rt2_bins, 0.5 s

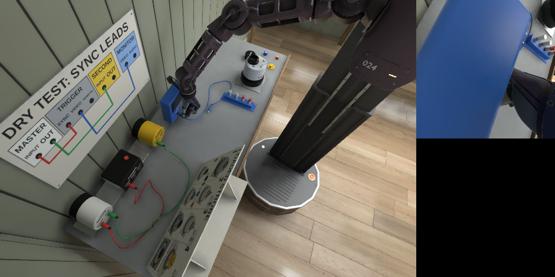R 359 -513 831, 62 3 -79, -77 20 -60, 0, tips 12 33 105, 20 47 106, 6 41 106, -8 36 47, -18 35 43. Base. Camera 784 -124 1644, -42 -26 -87, -59 81 5

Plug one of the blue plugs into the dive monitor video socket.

0 128 128 128 128 128 128 176 127 105 133 129 144 130 128 145 131 128 127 133 127 127 132 128 128 128
